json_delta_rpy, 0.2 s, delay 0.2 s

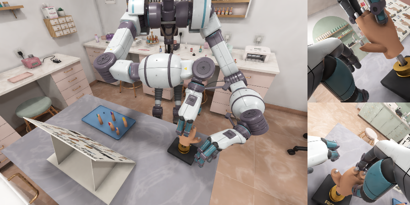R 709 108 172, -2 -8 -100, 89 -45 2, 21, tips 21 37 153, 33 78 154, 9 78 155. L 789 188 81, 35 -44 -83, -47 68 -56, 60, tips 21 -18 153, 30 -98 155, 6 -98 155. Base. Camera 1125 47 646, -77 -13 -62, -13 99 -6

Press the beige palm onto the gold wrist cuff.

{"right": {"position": {"x": -1.3, "y": -0.6, "z": -5.1}, "rotation": {"roll": -0.2, "pitch": 0.1, "yaw": -1.3}, "grip": 0.05}}
